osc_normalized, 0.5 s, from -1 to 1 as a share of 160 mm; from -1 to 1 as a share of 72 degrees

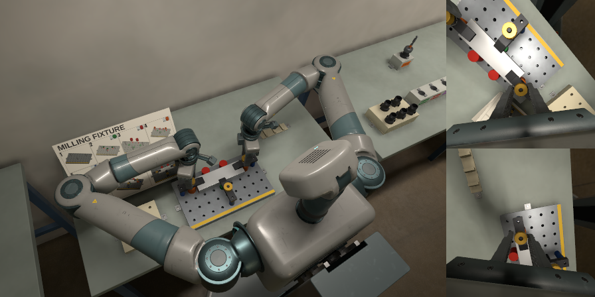R 418 -98 104, 0 0 -100, -91 41 0, 41. L 438 141 105, 0 0 -100, -76 65 0, 40. Base. Camera -58 341 1136, 45 -31 -83, -51 -86 4

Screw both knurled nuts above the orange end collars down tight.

[-0.001, 0.004, 0.003, 0.000, 0.001, 0.025, 0.99, 0.000, 0.000, 0.000, 0.000, 0.000, 0.017, 0.94, 0.000, 0.000, 0.000]
